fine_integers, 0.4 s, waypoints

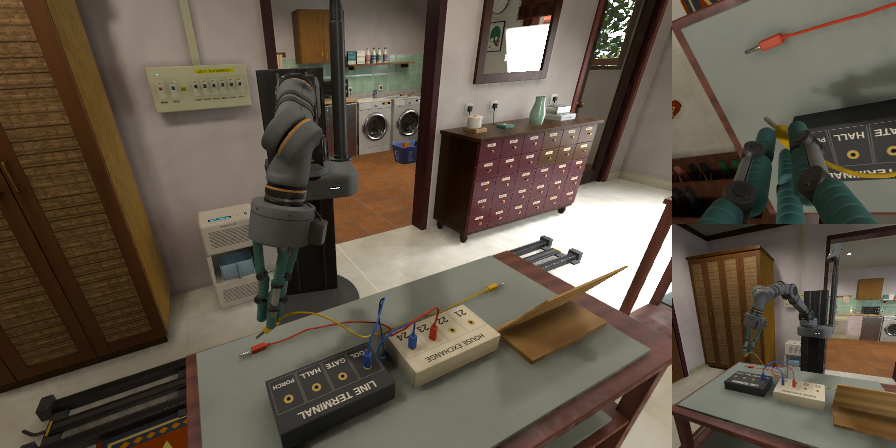R 737 -105 143, 19 -23 -95, -60 74 -30, 14. Base. Camera 1175 -50 521, -89 13 -44, 17 98 -4
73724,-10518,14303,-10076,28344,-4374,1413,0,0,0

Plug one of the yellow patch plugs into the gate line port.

73925,-5474,14971,-6405,27780,-534,37,-1,-7,-4
